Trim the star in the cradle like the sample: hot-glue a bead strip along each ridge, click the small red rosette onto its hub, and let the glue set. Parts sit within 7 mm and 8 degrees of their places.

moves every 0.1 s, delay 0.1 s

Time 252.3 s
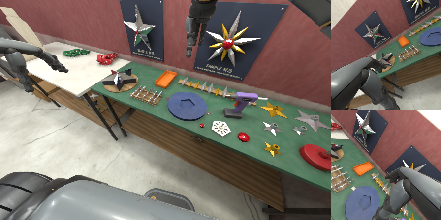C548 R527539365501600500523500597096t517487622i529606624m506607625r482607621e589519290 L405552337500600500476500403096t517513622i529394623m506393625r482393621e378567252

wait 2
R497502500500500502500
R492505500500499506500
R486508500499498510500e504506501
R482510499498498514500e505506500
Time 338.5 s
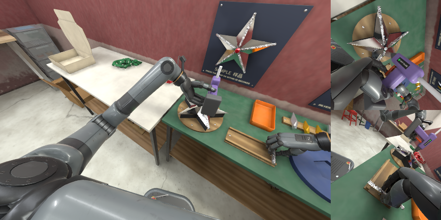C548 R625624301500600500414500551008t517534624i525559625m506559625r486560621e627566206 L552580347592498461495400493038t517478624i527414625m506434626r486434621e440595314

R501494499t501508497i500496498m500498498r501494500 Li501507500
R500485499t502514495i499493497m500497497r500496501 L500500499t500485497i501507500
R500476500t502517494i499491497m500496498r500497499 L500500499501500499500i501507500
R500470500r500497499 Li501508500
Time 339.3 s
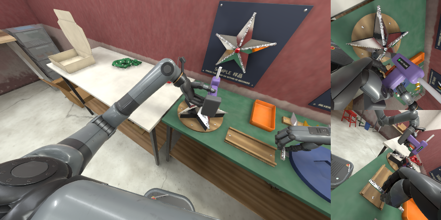C548 R625610300500600499414500552005t517536623i525558625m506557624r487555621e627562205 L552581347592498461495400493038t517478624i527414625m506434626r486434621e440596314

R500499500 Li501508500
Li501508500
Lt501482496i501509500m500513495
L500500499t503466488i500519498m500518492r500502499
L500500499500500501500t507449475i499530495m500523489r500504499
L504501497t508445470i498532494m500525488r500505499
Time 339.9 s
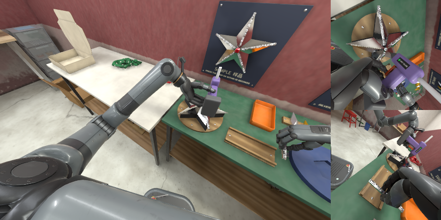C548 R625609301500600499414500552005t517536623i525558625m506557624r487555621e627561206 L552581347592498461495400493037t517477624i527415625m506434626r486434621e440596314

L510502496i498528494m500527486r500506498
L515503495i499527494
L516503495t507448471i499527494r500505498
L515503495i499527494r500506498
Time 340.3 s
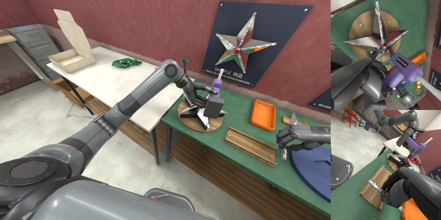C548 R625609301500600499414500552005t517536623i525558625m506557624r487555621e627561206 L557582345592499461496400493033t517475624i527419625m506433626r486434620e443596314

L514503495
L514503495
L514503495
L515503495
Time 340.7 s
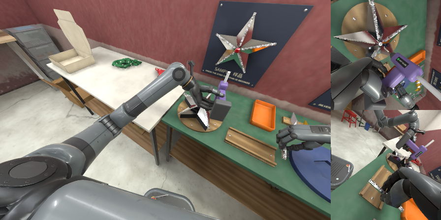C548 R625609301500600499414500552005t517536623i525558625m506557624r487555621e627561206 L562584343592499461496400493033t517475624i527419625m506433626r486434620e446596314

L515503495
L514503495
L514503495
L515503496
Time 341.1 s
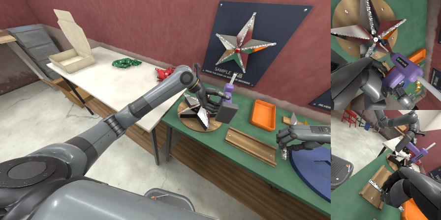C548 R625609301500600499414500552005t517536623i525558625m506557624r487555621e627561206 L569586341592499461496400493033t517475624i527419625m506433626r486434620e450596315

L515503495
Rt501514495r500497499 L514503495
L513503496
L509501496
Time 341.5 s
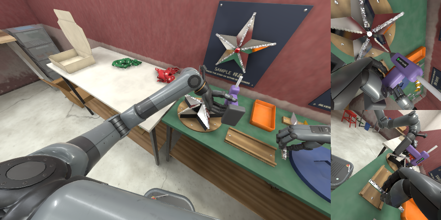C548 R625609301500600499414500552005t517536623i525558625m506557624r487555621e627561206 L576588339592499461496400493033t517475624i527419625m506433626r486434620e456596315

hold
hold
L499499500i499527494m500528485r500507498
Li499527494
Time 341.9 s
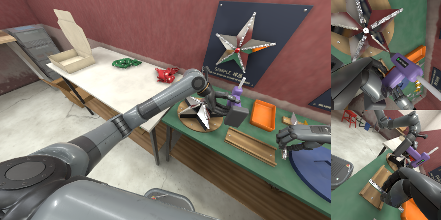C548 R625609301500600499414500552005t517536623i525558625m506557624r487554621e627561206 L578588339592499461496400493033t517475624i527419625m506433626r486434620e457596315

Li499527494
R499495500 Lt506452475i499524496m500525488r500505499
R498483501500501500500 Lt504457481i500520497m500523489r500504499
R494475506500504501500t500513496i499492497m500498499 Lt503464485i501515498m500522490r500503499
R485477516499510502500 Lt501471490i501511499m500520491r500502500
